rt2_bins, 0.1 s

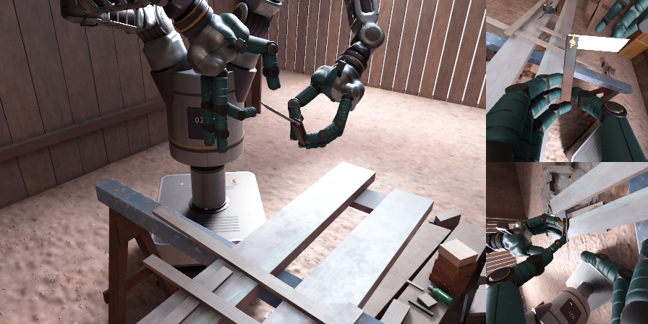R 782 143 1082, -15 62 -77, 41 -67 -62, 62, tips 0 -47 223, 37 164 207, 0 44 225, -37 164 207. L 746 268 958, 49 -60 -63, -55 -77 32, 18, tips 0 22 231, 37 -21 234, 0 -24 234, -37 0 229. Camera 1734 5 1393, -89 9 -45, 10 100 0

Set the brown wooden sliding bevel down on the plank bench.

0 126 118 133 126 122 125 176 128 128 128 128 128 128 128 128 128 128 128 128 128 127 124 134 136 138 252 128 128 128 128 128 128 128 128 128 128 128 128
